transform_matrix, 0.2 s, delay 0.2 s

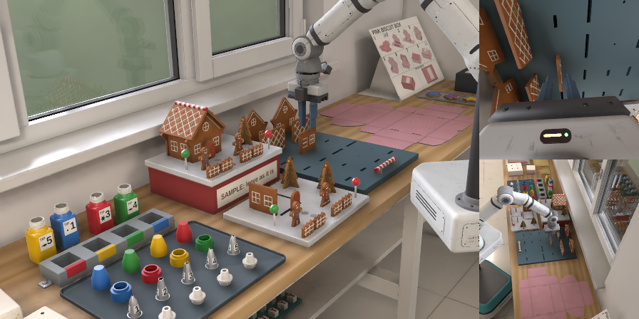R 474 412 106, 0 0 -100, -70 -72 0, 24. Base. Camera -1150 702 639, 93 -5 -36, -7 -100 -4
matrix: 0.717 -0.697 0.000 0.474 -0.697 -0.717 -0.004 0.412 0.002 0.003 -1.000 0.106; gripper: 0.024
base: 0.000 0.000 0.000

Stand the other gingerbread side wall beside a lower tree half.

matrix: 0.717 -0.697 0.000 0.472 -0.697 -0.717 -0.004 0.412 0.003 0.003 -1.000 0.082
